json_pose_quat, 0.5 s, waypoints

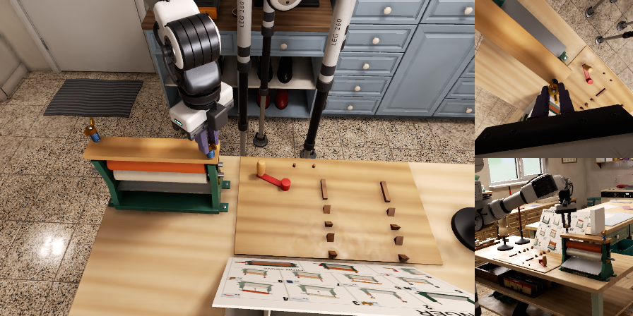R 705 4 247, 0 0 -100, -95 30 0, 18. Base. Camera 1031 214 707, -55 -25 -80, -38 92 -2
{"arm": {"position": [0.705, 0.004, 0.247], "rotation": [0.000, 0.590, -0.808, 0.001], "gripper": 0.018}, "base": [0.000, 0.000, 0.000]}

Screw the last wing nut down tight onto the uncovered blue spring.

{"arm": {"position": [0.706, 0.004, 0.246], "rotation": [-0.001, 0.594, -0.805, 0.003], "gripper": 0.051}}
